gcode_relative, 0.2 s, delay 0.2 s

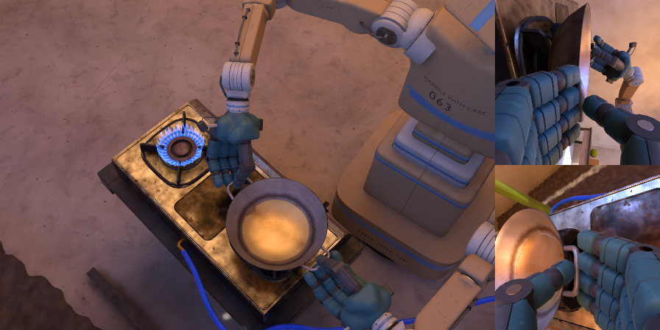R 607 -379 701, 60 39 -70, -15 -80 -58, 1, tips 0 -16 179, 43 10 183, 14 10 183, -14 10 183, -43 10 183. L 670 -54 697, -24 -95 -18, -3 -18 98, 2, tips 0 20 179, 43 -7 183, 14 -7 183, -14 -7 183, -43 -7 183. Camera 1132 78 1982, -39 -31 -87, -60 80 -1

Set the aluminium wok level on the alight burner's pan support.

T1 G91 G1 X3.4 Y-20.7 Z12.8 A-0.5 B0.4 C1.7 S0.0
T2 G91 G1 X-4.2 Y-18.9 Z9.9 A-0.6 B0.4 C1.4 S0.0
